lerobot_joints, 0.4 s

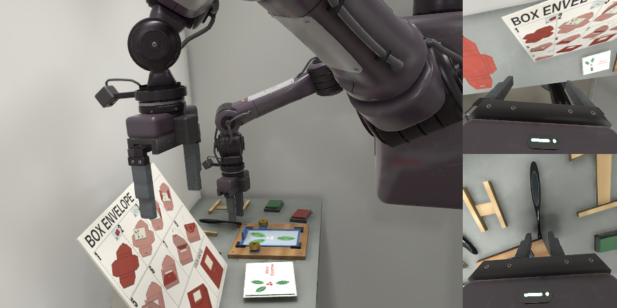R joints 87 38 -110 60 -69 8 118, 585 -324 38, 0 0 -100, -7 -100 0, 34. L joints 154 55 -134 124 -84 34 147, 384 268 311, -1 0 -100, 0 -100 0, 110. Torso joints 790. Base. Camera 24 788 511, 44 -87 -23, -90 -43 -8
{"right_j1.pos": 86.8, "right_j2.pos": 37.6, "right_j3.pos": -110.3, "right_j4.pos": 60.1, "right_j5.pos": -69.0, "right_j6.pos": 8.4, "right_j7.pos": 118.4, "right_grip.pos": 31, "left_j1.pos": 154.4, "left_j2.pos": 55.5, "left_j3.pos": -134.1, "left_j4.pos": 124.0, "left_j5.pos": -83.7, "left_j6.pos": 33.8, "left_j7.pos": 147.1, "left_grip.pos": 100, "t1.pos": 790.5, "forward.pos": 0.0, "left.pos": 0.0, "turn_left.pos": 0.0}

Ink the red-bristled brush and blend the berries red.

{"right_j1.pos": 85.4, "right_j2.pos": 36.7, "right_j3.pos": -110.1, "right_j4.pos": 58.9, "right_j5.pos": -68.1, "right_j6.pos": 8.2, "right_j7.pos": 118.8, "right_grip.pos": 31, "left_j1.pos": 154.4, "left_j2.pos": 55.5, "left_j3.pos": -134.1, "left_j4.pos": 124.0, "left_j5.pos": -83.6, "left_j6.pos": 33.8, "left_j7.pos": 147.1, "left_grip.pos": 100, "t1.pos": 790.4, "forward.pos": 0.0, "left.pos": -0.1, "turn_left.pos": 0.0}
